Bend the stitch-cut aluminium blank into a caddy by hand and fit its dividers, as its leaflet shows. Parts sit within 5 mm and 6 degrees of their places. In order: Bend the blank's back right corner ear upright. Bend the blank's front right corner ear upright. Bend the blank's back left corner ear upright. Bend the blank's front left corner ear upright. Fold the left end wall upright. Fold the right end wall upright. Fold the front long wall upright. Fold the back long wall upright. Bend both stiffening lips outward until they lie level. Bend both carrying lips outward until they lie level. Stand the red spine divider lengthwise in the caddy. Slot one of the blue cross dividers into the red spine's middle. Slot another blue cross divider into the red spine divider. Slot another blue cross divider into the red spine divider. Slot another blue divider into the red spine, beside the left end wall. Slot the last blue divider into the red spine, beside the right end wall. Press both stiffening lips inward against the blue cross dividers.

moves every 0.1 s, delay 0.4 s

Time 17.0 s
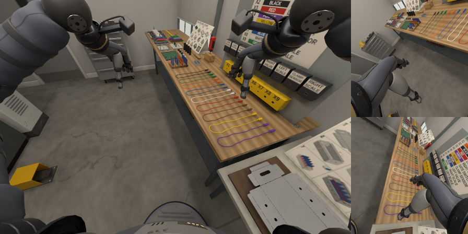C547 R547555334500600500505500600096t515488623i521606624m504606625r487607622l472604602e616536282 L450559354500600500495500400096t515512623i521394624m504394625r487393622l472396602e382545298

L501499499 B500500448
R501499498 B500500442
B500500436
B500500431
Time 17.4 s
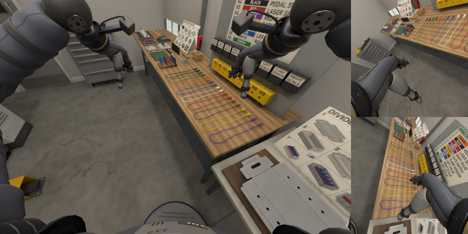C547 R547555334500600500505500600096t515488623i521606624m504606625r487607622l472604602e615536282 L450559354500600500495500400096t515512623i521394624m504394625r487393622l472396602e381544296

L501500500 B500500426
B500500423
B500500420
B500500418
